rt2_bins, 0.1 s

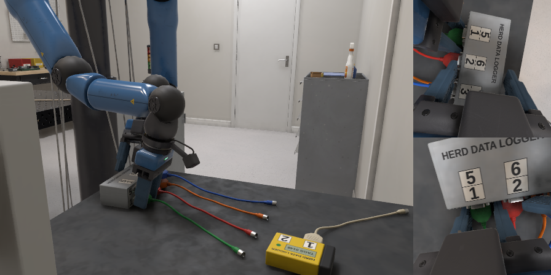R 537 2 17, -18 -18 -97, -72 70 0, 38. L 449 5 54, 41 -40 -82, -69 -72 0, 78. Base. Camera 1221 -190 346, -86 43 -26, 45 89 1

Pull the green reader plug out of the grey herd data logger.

0 128 128 128 128 128 128 255 128 128 128 128 128 128 152 128 128 128
